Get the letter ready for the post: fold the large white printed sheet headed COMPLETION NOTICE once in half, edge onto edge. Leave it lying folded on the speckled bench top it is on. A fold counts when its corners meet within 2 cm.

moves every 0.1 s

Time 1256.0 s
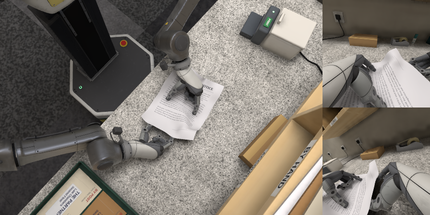C577 R494725286542557570585504447037t513514634i516587636m507547580r489543571e370664261 L511730309471579446410497544064t509506634i517398636m507453580r489457572e532686431

hold
hold
Li499498499
Li499497499
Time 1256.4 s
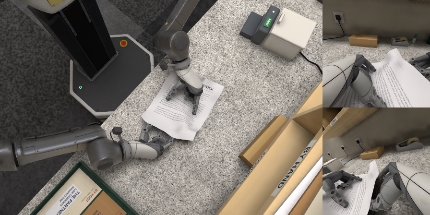C577 R494725286542557570585504447037t513514634i516587636m507547580r489543571e370664261 L511730309471579446410497544064t509505634i516398637m507453580r489457572e532686431

Li499496499
hold
hold
Li500498499
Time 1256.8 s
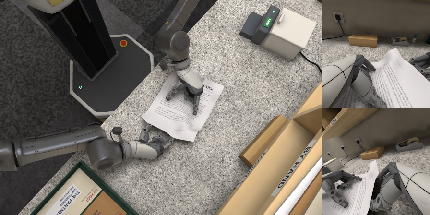C577 R494725286542557570585504447037t513514634i516587636m507547580r489543571e370664261 L511730309470579446410497544065t509505634i516395636m507453580r489457572e532686431

Li500497499
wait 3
Li499500500
R501498502
R504496505 Li499501500
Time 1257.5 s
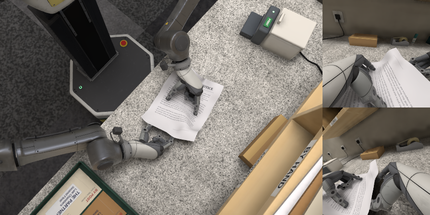C577 R494725286542557570585504447037t513514634i516587636m507547580r489543571e370664261 L511730309470579446410497544066t509505634i516393636m507453580r489457572e532685431

R507494508t500498500i500502500 Li500501500
R508493510
R508492511
R508491513e507503500 Li500502500
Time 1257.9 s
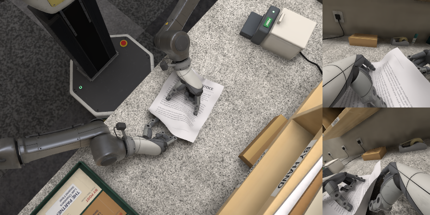C577 R497723290542557570585504447040t512512634i516589636m507547580r489543571e371666262 L511730309470579446410496544066t509506634i516393636m507453580r489457572e532685431

R507492515t500497500i500503500e507504501
R507494515499500501500t499496500i500505500e506507503 Li499503501
R507495515498500501500t500498500i500503500
R508496515497500502500t499496500i500504500 Li500504501
